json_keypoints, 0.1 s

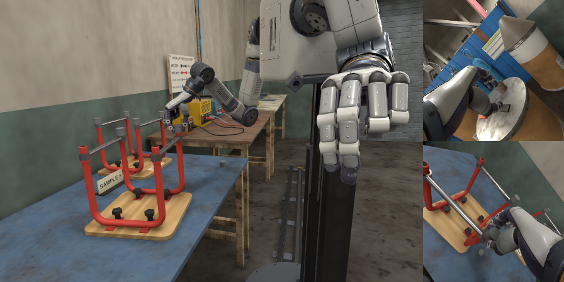R 438 -121 1012, 0 0 -100, 100 -6 0, 21, tips 15 27 124, 25 62 125, 6 63 125, -10 43 56, -22 42 51. L 287 603 1104, 28 49 -82, -61 -57 -55, 40, tips 15 -19 124, 23 -74 126, 6 -75 125, -10 -40 66, -21 -39 60. Base. Camera 462 830 1201, -15 -96 -25, -98 17 -4
{"right": {"points": [437.7, -120.9, 1132.3, 417.1, -119.7, 1012.4, 458.0, -122.4, 1012.3], "thumb": [14.6, 27.0, 124.4], "index": [24.6, 62.5, 125.1], "middle": [6.0, 63.4, 124.5], "ring": [-10.0, 42.8, 55.9], "little": [-21.9, 41.8, 50.7]}, "left": {"points": [253.2, 544.1, 1203.2, 268.4, 586.1, 1087.8, 305.5, 620.3, 1120.9], "thumb": [15.1, -19.1, 124.4], "index": [23.3, -74.5, 125.6], "middle": [6.4, -74.6, 125.4], "ring": [-9.5, -40.2, 65.8], "little": [-21.2, -38.6, 60.0]}, "base": [0.0, 0.0, 0.000]}

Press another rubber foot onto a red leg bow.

{"right": {"points": [438.5, -120.9, 1132.9, 425.6, -120.2, 1012.9, 451.4, -121.9, 1012.9], "thumb": [17.6, 50.0, 117.4], "index": [21.6, 52.5, 122.1], "middle": [6.0, 54.4, 121.5], "ring": [-10.2, 43.0, 55.7], "little": [-21.5, 41.8, 51.3]}, "left": {"points": [253.4, 543.8, 1203.1, 268.4, 585.8, 1087.7, 305.7, 620.1, 1120.9], "thumb": [15.0, -19.3, 124.4], "index": [23.4, -74.4, 125.6], "middle": [6.4, -74.5, 125.4], "ring": [-9.5, -40.5, 65.3], "little": [-21.0, -38.6, 60.1]}}
